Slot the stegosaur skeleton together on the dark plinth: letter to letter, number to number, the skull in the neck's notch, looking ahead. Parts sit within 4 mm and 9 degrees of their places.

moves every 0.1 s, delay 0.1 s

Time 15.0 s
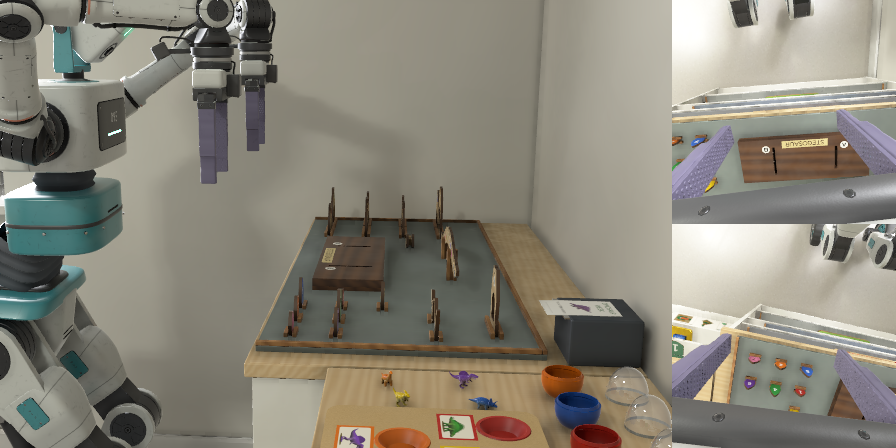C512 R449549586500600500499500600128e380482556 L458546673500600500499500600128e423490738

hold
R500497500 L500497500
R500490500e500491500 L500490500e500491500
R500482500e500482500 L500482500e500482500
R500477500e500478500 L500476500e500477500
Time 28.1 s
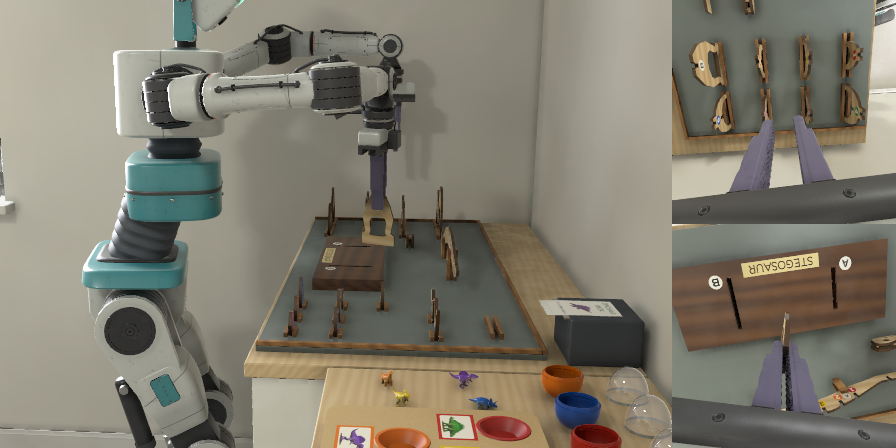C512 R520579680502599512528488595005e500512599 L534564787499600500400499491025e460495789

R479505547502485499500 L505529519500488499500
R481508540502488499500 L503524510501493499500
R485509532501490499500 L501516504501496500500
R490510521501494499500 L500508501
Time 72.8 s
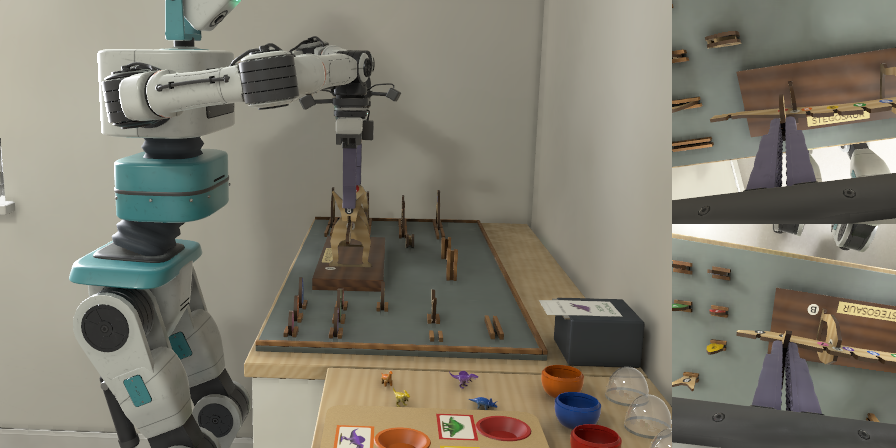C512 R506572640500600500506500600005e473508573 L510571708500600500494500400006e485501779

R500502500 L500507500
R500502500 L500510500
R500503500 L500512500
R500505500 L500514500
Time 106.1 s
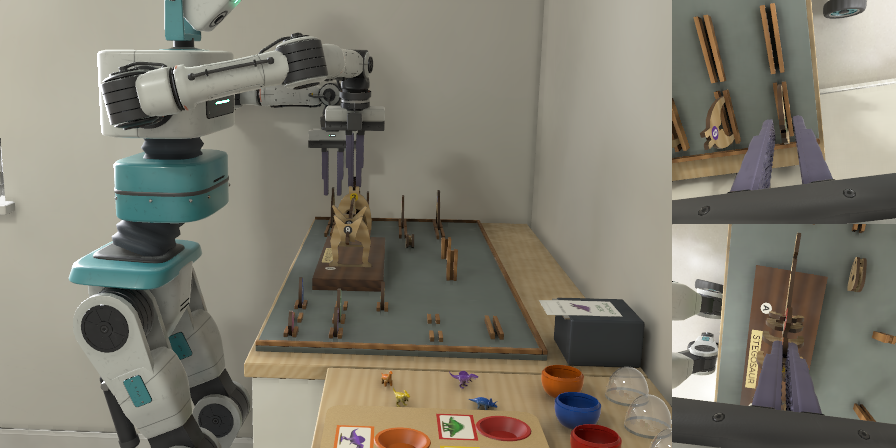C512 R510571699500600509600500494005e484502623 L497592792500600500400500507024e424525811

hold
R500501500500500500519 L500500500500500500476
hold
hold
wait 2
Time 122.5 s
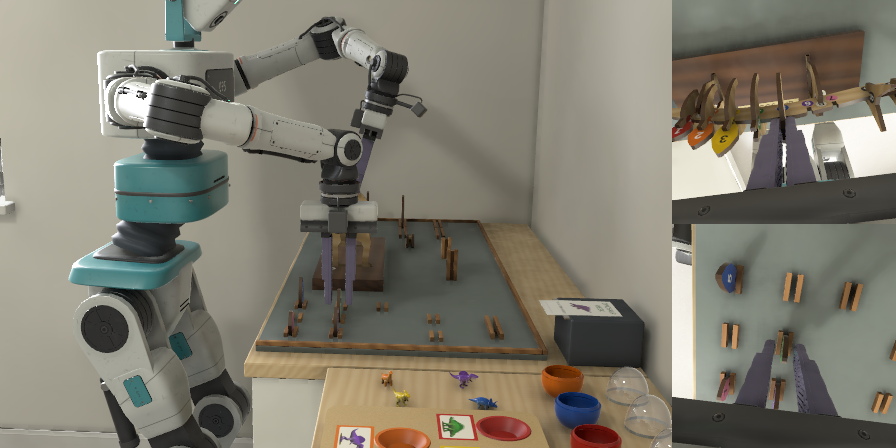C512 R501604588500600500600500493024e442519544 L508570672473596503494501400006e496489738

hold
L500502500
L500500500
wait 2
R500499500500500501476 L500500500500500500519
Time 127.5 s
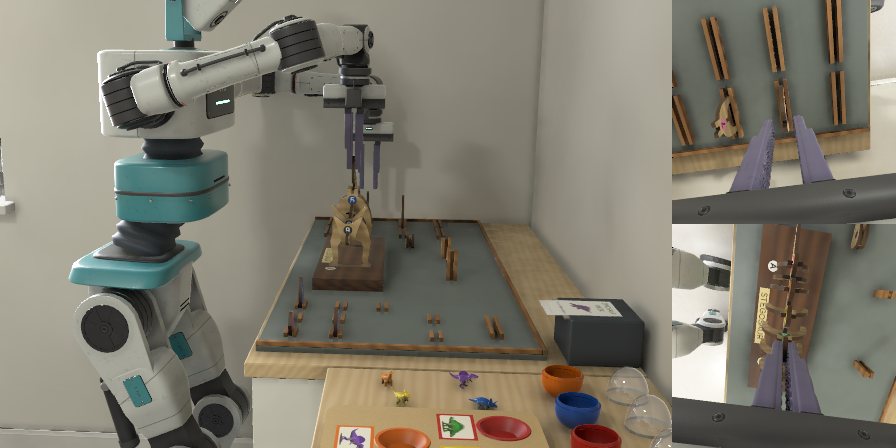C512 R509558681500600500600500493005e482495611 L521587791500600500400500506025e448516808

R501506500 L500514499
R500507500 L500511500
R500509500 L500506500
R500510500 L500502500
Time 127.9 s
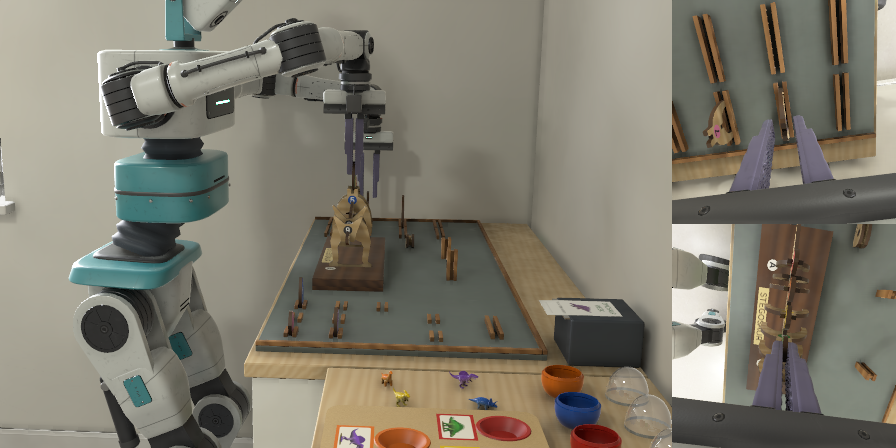C512 R509562681500600500600500493005e483497611 L521593791500600500400500506025e448516807

R500511500 L500501500
R500509500
hold
R500503499
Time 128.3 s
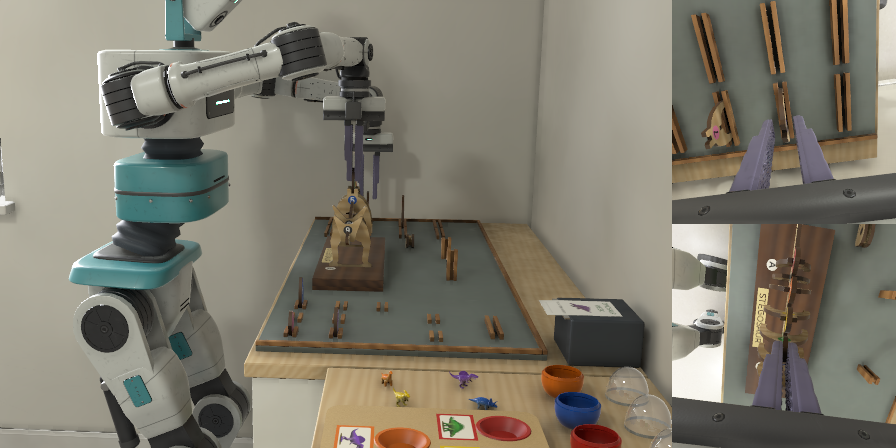C512 R509564681500600500600500493005e483498611 L521594790500600500400500506025e448516807

R500501499
hold
hold
R500501500499500500519 L500499500500500500475
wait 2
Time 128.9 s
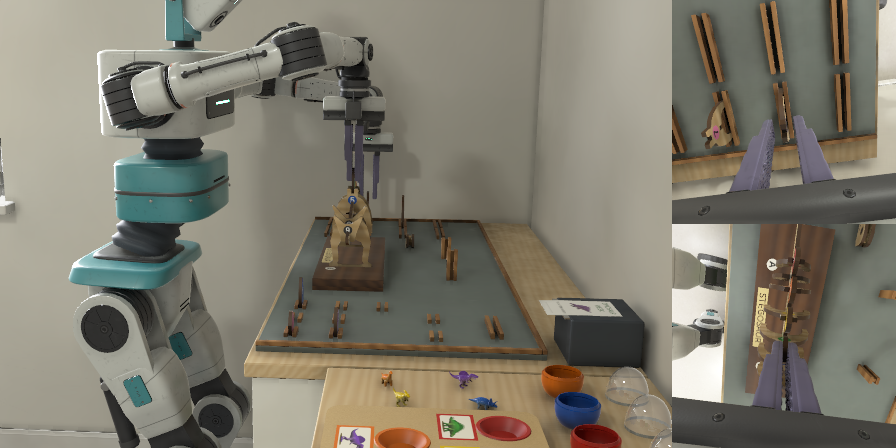C512 R509564681500600500600500493005e483498611 L521593790500600500400500506025e448516807

hold
hold
R500500500
R500497500 L500497500
R500491500 L500492500
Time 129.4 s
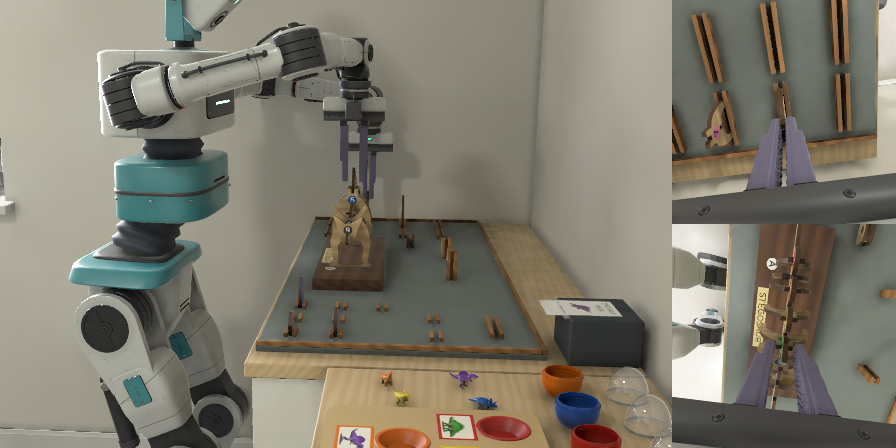C512 R509565681500600500600500493024e483498611 L521593790500600500400500506006e448516807

R500484499 L500484497500499500500
R499478497e496487498 L499476491500496500500e499493499
R497478491e494485491 L498471481500492500500
R493482481 L497468470500489500500
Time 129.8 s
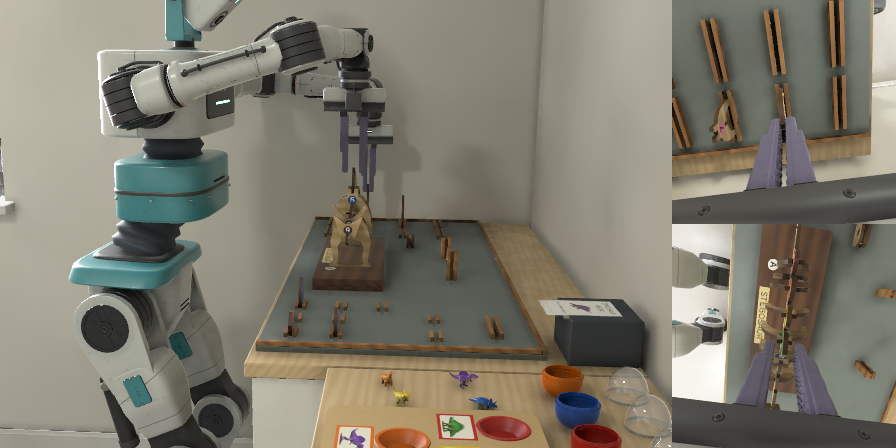C512 R509558681500600500600500493024e482494611 L521587789500600500400500504006e448515807

R490489470 L496468462500487500500
R487497461 L496469458500486500500
R485505455 L495472457499486501500
R484510453 L495474455499485501500
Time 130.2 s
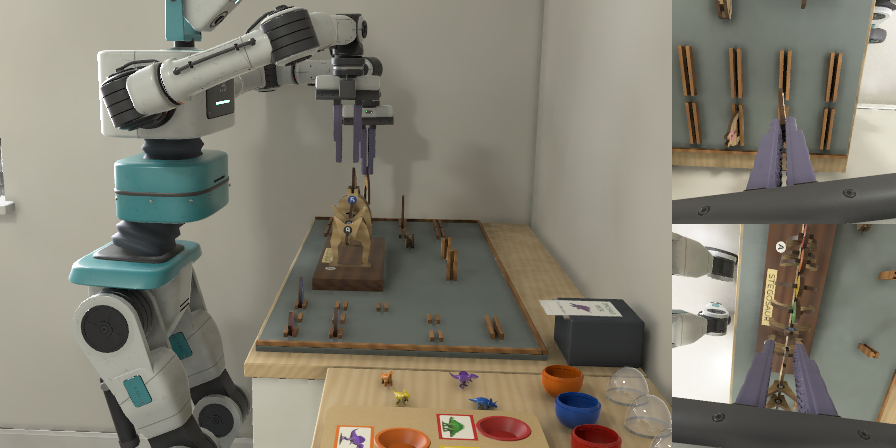C512 R504553669500600500600500493024e479491598 L519573774501600501401501485006e451511806

R484514454 L495476454499484500500e518481489
R484517454 L495477454500483500500
R485520455 L495477454499483500500
R486522456 L495479452499483501500
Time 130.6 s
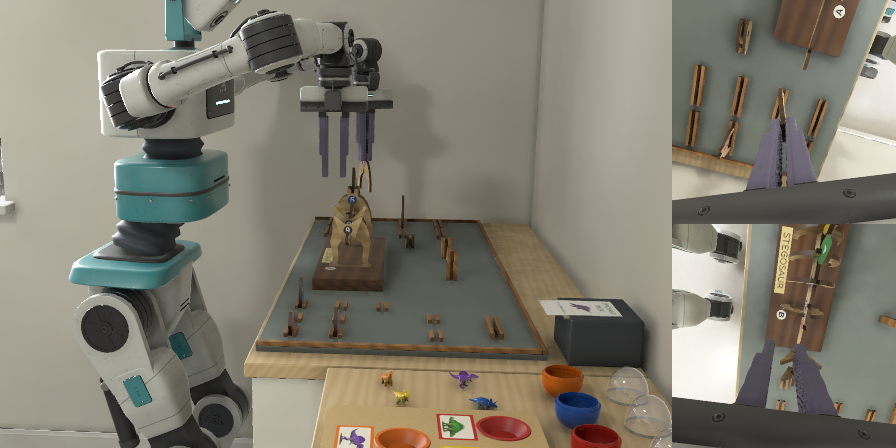C512 R497560646500600500600500493024e470496573 L517561751500600501409501459006e462501799

R485523457 L495480452499482500500
R485525458 L495481451499482500500e521475476
R486527460 L495482451499482500500
R487530461e470515470 L495484451500482500500
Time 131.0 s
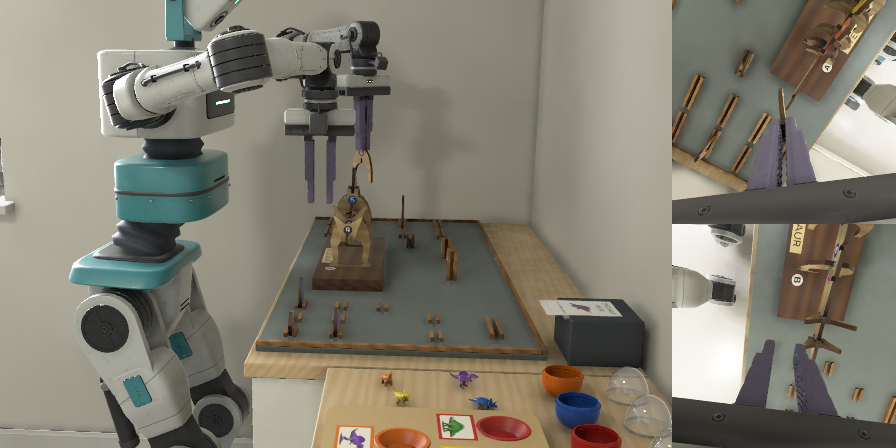C512 R490571627500600500600500493024e459504557 L515552730500600500423500437006e472491789

R488532464 L495486450500482500500
R489534467 L495487450499483500500
R491534473 L495489449499483500500e516479463
R494531481 L495492449499483500500e514479460
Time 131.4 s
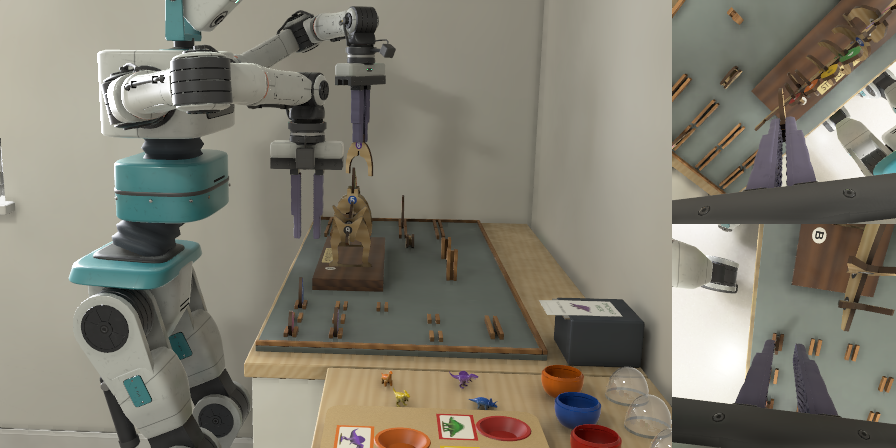C512 R486583613500600500600500493024e449510548 L513547711500600501439501421006e478484777

R496525489 L495495449499483500500
R498519495 L494498449499483500500
R500511498 L494504449500484500500
R500504499 L495510450500485500500
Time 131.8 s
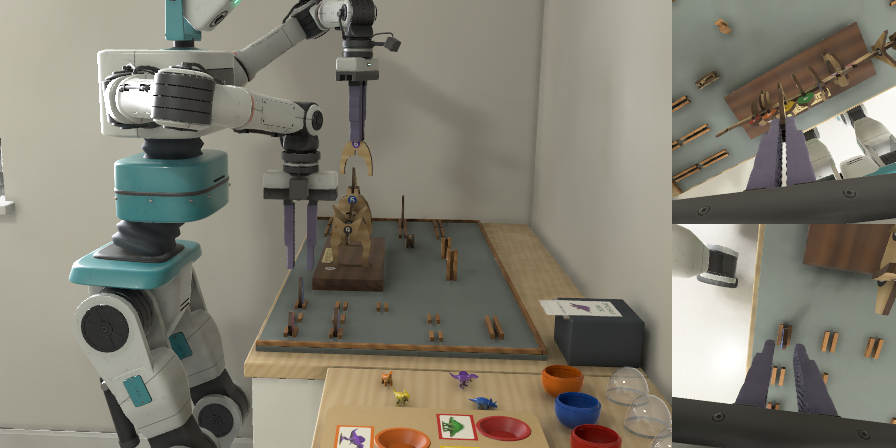C512 R484595608500600500600500494024e444515545 L510544686500600501465501406006e486475753

L496518454499486500500
L496527461499486500500e507502465
L497533472499488499500
L499533483499491499500
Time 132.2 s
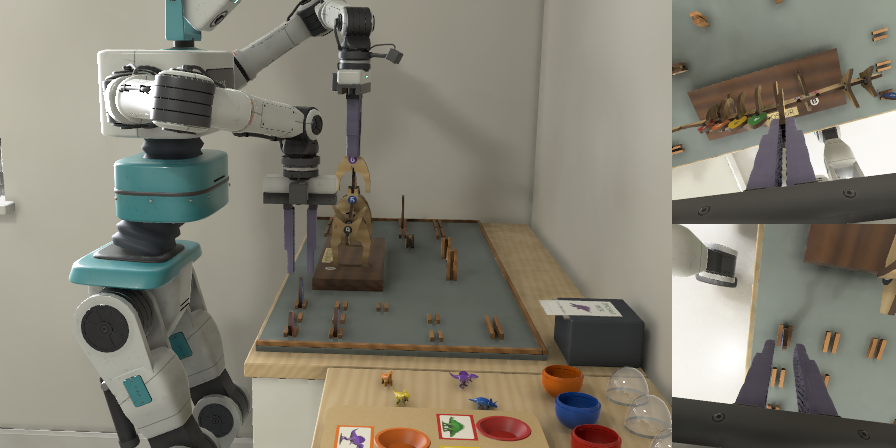C512 R484596608500600500600500493024e444515545 L508552668499600501483501401006e489475740

L499528492499494500500
L500520497499496500500
L500512499
L500505500
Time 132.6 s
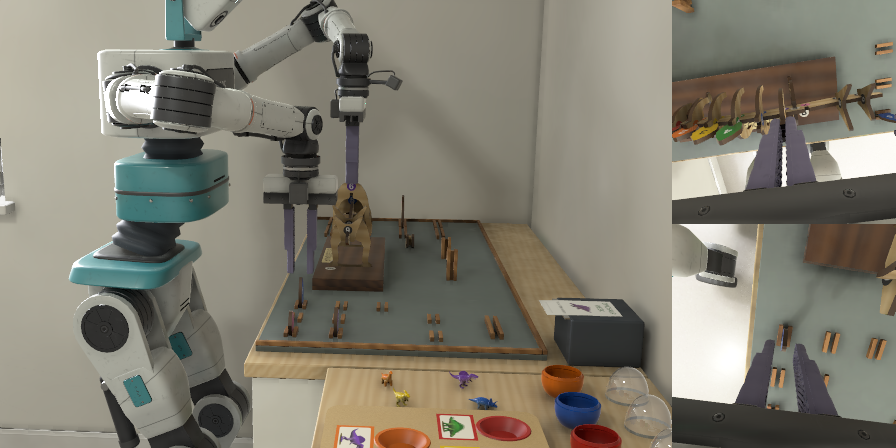C512 R484596608500600500600500493024e444515545 L508564663500600500494500400006e491479735

hold
hold
hold
R500506500 L500502500
R501512501 L501504501501500500500
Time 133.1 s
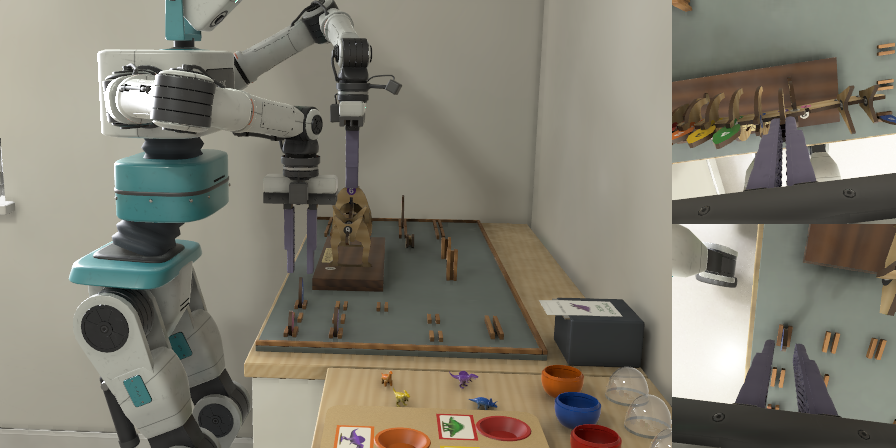C512 R484596608500600500600500493024e444515545 L508565663500600500494500400006e492479735

R501515501 L501506501
R501516500 L500507500
R500514500 L500510500
R500511500 L500512500
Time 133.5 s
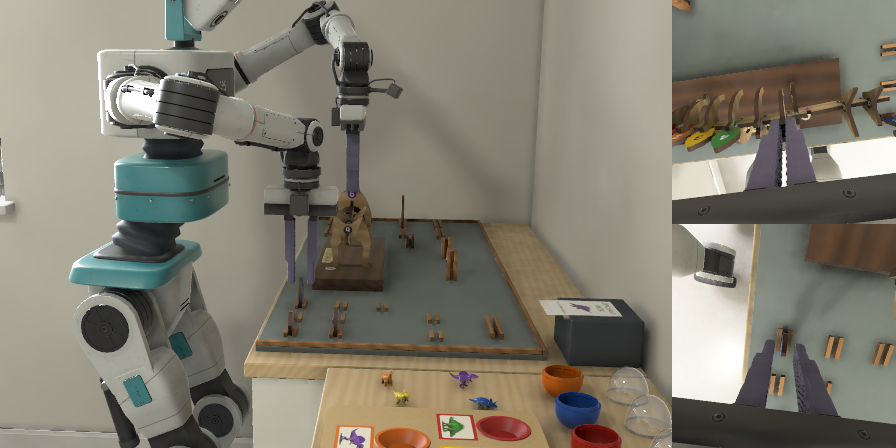C512 R484602608500600500600500493024e445518546 L508568664500600501494501400006e492480734

R500507500 L500514500
R500504500 L500515500
L500512501
hold
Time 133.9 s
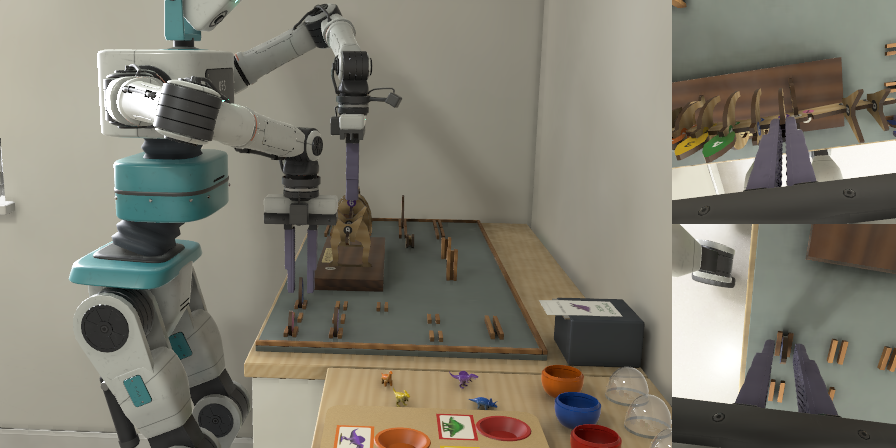C512 R484605608500600500600500493024e446519546 L508572663500600501494501400006e493482733

L500503501
L500501501
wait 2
R500500500500500500476 L500501501500500501518
hold
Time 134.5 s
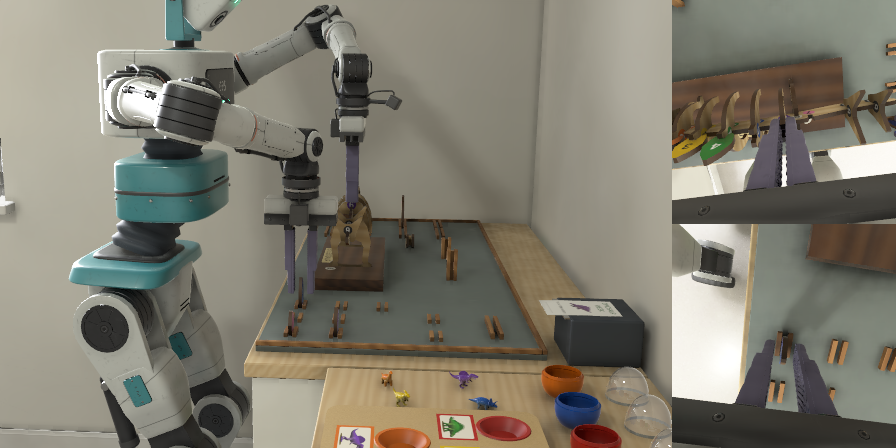C512 R484605608500600500600500493024e446519546 L508573663500600500494500400006e494483734

hold
hold
hold
hold
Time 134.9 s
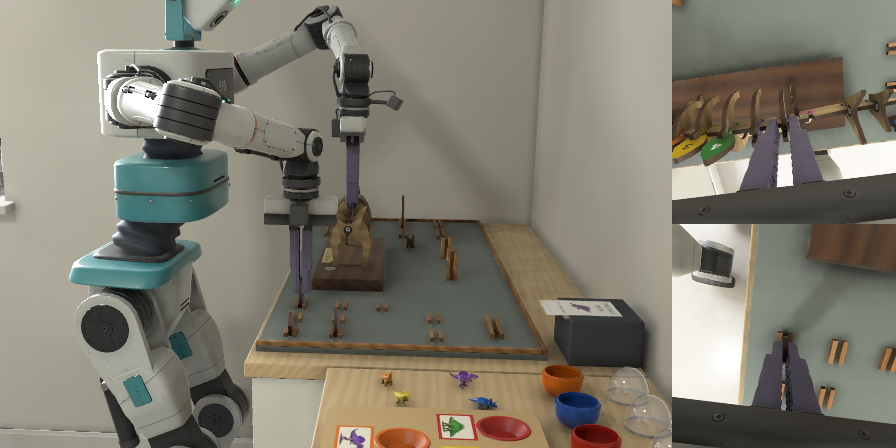C512 R484605608500600500600500493005e446519546 L508573664499600500494500400023e494483734

R500497500 L500496499
R500491500 L500490499
R500482501 L500481500
R501474503e500487500 L500472500e497494502
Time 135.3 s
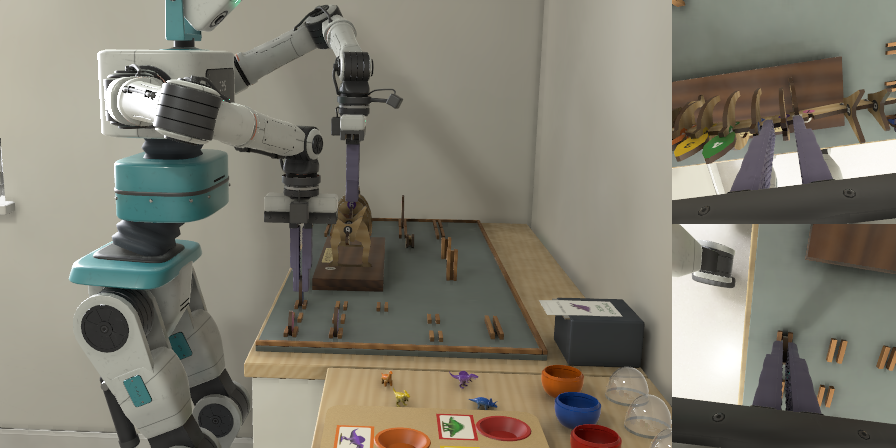C512 R484604608500600500600500493005e445519546 L508571663499600500494500400024e493482734

R503466508e505483503 L500467500e491485502
R506460515e511482507 L500468500e490483501
R508457521e517482511 L501473503500501499500
R510458527e522479516 L502481509500502500500
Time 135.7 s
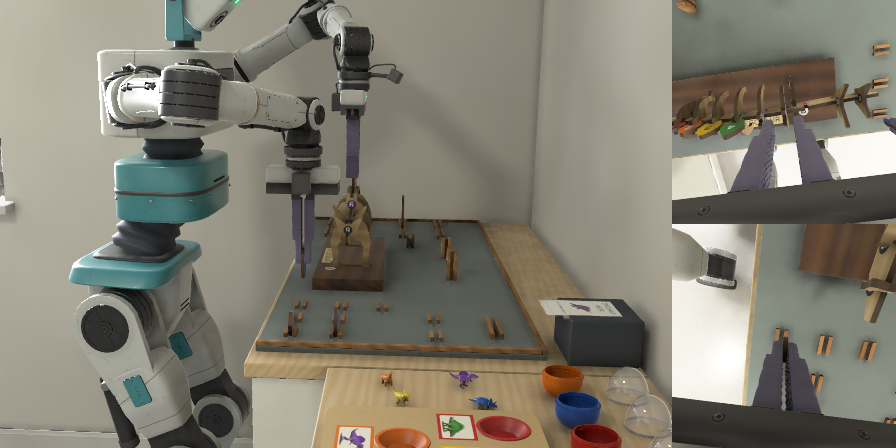C512 R485589611500600500600500493005e447512547 L508558663499600500494500400024e490477735

R512461531e526478522 L505488518500505500500
R513464534e527479526 L509494529500508500500
R514467538e527480529 L512499539500512500500
R515469540 L514503547500515500500
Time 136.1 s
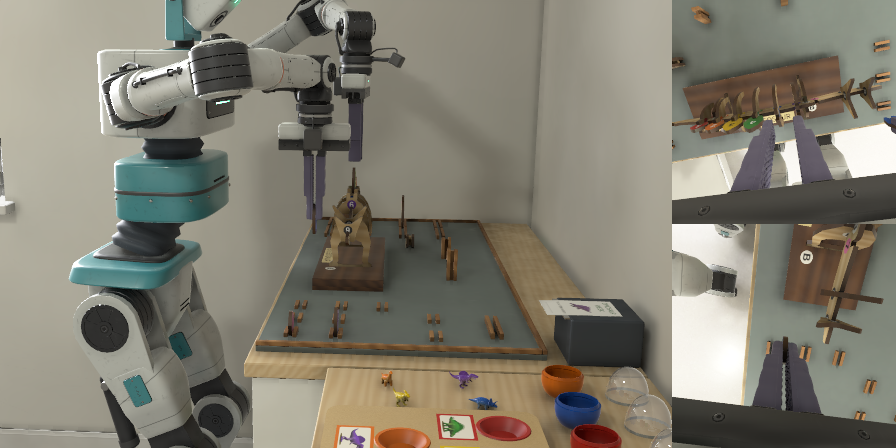C512 R490572624500600499600500493005e458503557 L510552671500600500486500401024e488475743

R516472541 L515505551500516500500
R517475542 L515507552501517500500
R517478543 L515508551501518500500
R517481545 L515510550500518500500
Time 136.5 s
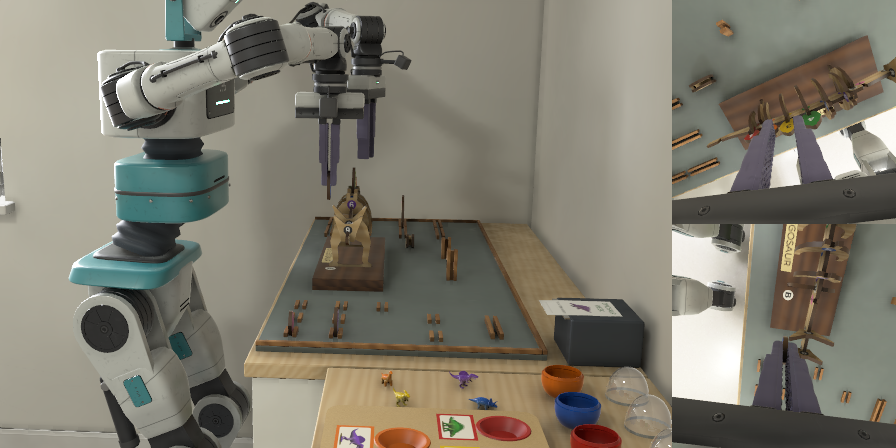C512 R498558645499600499600501493005e472494578 L517554695500600500460500408024e485483766

R518486546 L515510550500518500500e487515535
R517492545 L514511549501519500500e486514531
R515499540 L514511548501519500500e486514528
R513508531 L514512548501519500500
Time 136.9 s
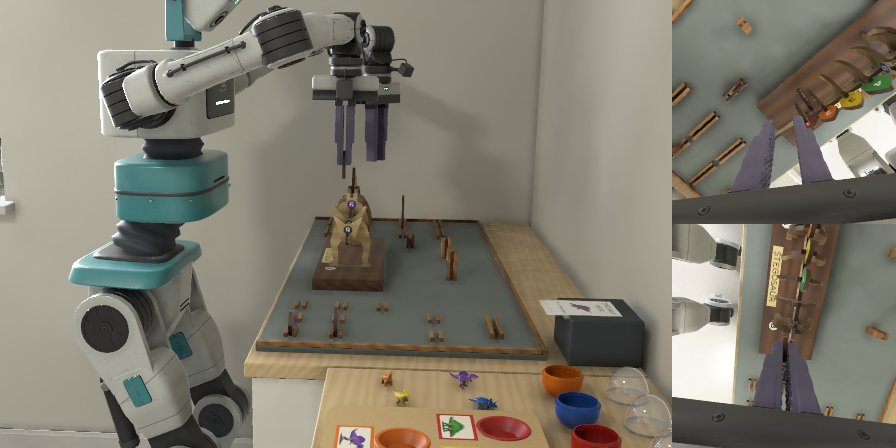C512 R505553664499600499600501493005e479492597 L523559717500600500436500423024e480490780

R509514520 L515512548500519500500
R504515510 L515513547500519499500
R502511503 L514513547501519499500
R500505501 L513514548501520500500
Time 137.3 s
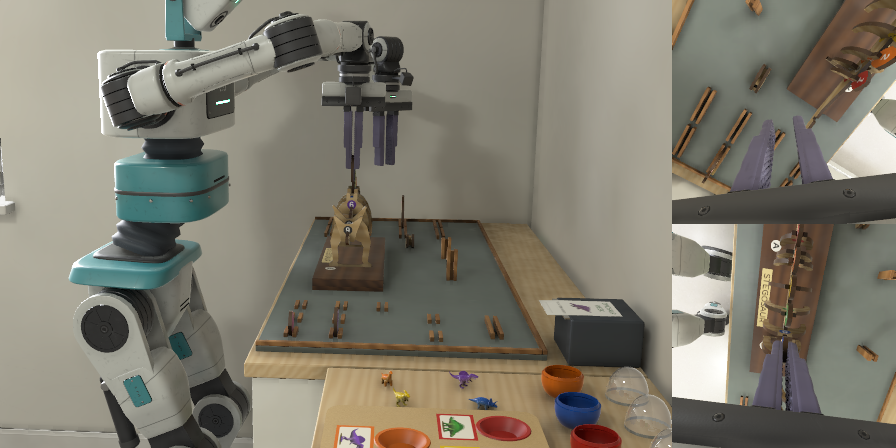C512 R508557672499600499600501493005e481494602 L529564735500600499419499441024e475496788

L514515548501520500500
L515516549500519499500e490510511
L515517549500518499500
L515518549501518500500
